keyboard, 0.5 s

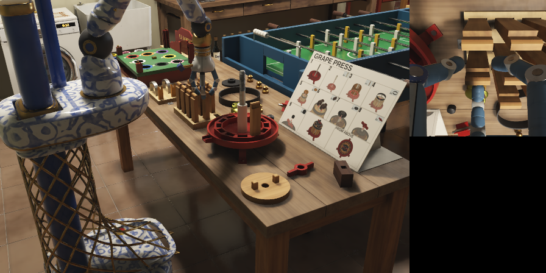R -26 575 1524, -1 100 0, 8 0 100, 40, tips 0 -28 146, 24 14 146, -24 14 147. Base. Camera 707, -2 45 89, 100 4 0

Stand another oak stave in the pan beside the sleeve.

> a1 f11 x2 thumb 0 3 1 index -1 -1 1 middle 2 -1 0
